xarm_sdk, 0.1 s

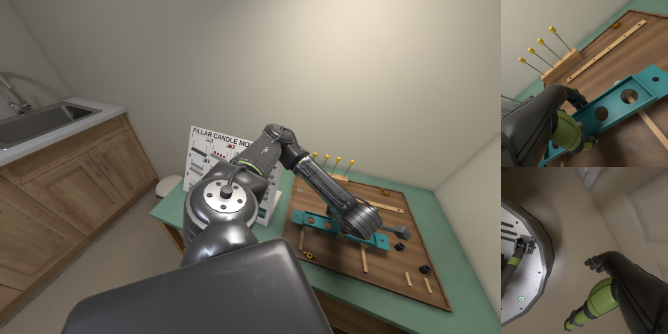R 123 -333 437, -71 23 -67, 61 -28 -74, 96, tips 15 -12 123, 21 106 124, 4 106 125, -13 107 122, -28 104 102. L 427 275 880, 1 -1 -100, -59 -80 0, 51, tips 15 -13 124, 23 -79 125, 6 -79 126, -9 -40 58, -21 -40 53. Base. Head 73 42. Camera 47 80 1427, 22 71 -67, 96 -29 0
right.set_servo_cartesian([123.1, -332.8, 437.0, -132.1, 3.2, 69.3])
right.set_gripper_position(850)
right.move_thumb(15.0, -12.1, 123.1)
right.move_index(21.1, 105.7, 124.2)
right.move_middle(4.0, 106.4, 125.3)
right.move_ring(-12.5, 106.7, 121.6)
right.move_little(-28.1, 104.4, 102.2)
left.set_servo_cartesian([427.0, 274.9, 879.7, -180.0, -0.7, -36.5])
left.set_gripper_position(451)
left.move_thumb(15.4, -13.1, 124.3)
left.move_index(23.4, -79.0, 125.3)
left.move_middle(6.4, -79.0, 125.5)
left.move_ring(-9.4, -40.5, 58.0)
left.move_little(-21.2, -39.9, 52.7)
base.move(0.0, 0.0, 0.0)
head.move(72.9, 41.8)

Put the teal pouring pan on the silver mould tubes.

right.set_servo_cartesian([123.1, -332.7, 436.9, -132.1, 3.3, 69.3])
right.move_thumb(14.9, -12.0, 123.1)
right.move_index(21.1, 105.6, 124.3)
right.move_ring(-12.6, 106.7, 121.6)
left.set_servo_cartesian([428.9, 279.9, 886.6, -180.0, -0.6, -36.5])
left.set_gripper_position(318)
left.move_thumb(16.2, -31.4, 121.4)
left.move_index(22.6, -70.0, 124.3)
left.move_middle(6.2, -69.0, 123.5)
left.move_ring(-9.5, -40.9, 56.9)
left.move_little(-21.0, -40.3, 52.2)
base.move(-0.1, 0.0, 0.0)
